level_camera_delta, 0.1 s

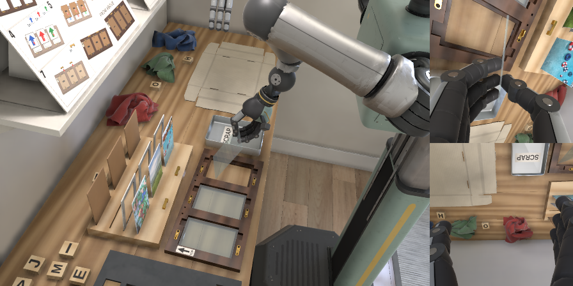R 67 556 1196, 0 100 0, -15 0 -99, 126, tips 0 -75 145, 23 74 147, 0 74 147, -23 74 147. L 138 815 924, -42 91 -2, -90 -42 -8, 0, tips 0 7 144, 23 -7 146, 0 -8 146, -23 -8 146. Base. Camera 963, 5 68 73, 100 -8 0

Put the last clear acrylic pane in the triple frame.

R500500500500500500500 L499505496501508501500t500487494i500509496m500509496r500508497 B500500500
